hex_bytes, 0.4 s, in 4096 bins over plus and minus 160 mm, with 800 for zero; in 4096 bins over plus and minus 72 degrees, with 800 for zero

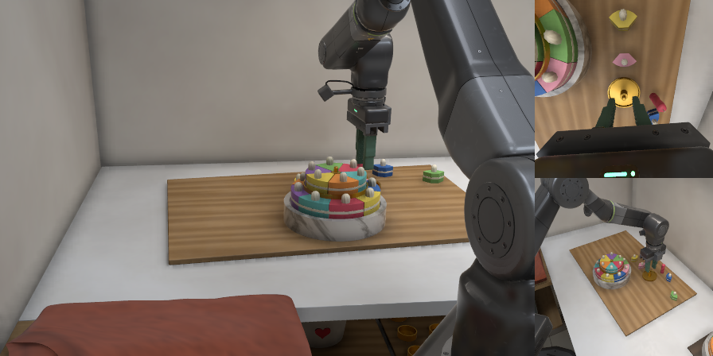R 198 394 1188, 0 100 0, -21 0 98, 30. Base. Camera 462, 0 34 94, 100 0 0

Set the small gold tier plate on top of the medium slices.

8007FE97B800800800BA9800800800
